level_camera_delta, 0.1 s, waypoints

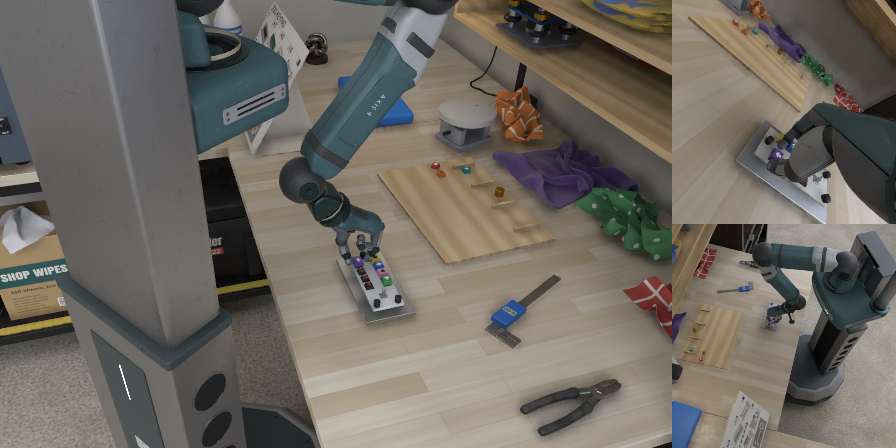R 55 717 870, -1 100 4, 96 0 29, 12, tips 15 27 124, 15 63 126, 6 45 63. Base. Camera 761, 1 59 81, 100 -2 0

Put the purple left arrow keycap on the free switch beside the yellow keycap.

R501495500501499501499t500502500i500502500m500499505 B500500500
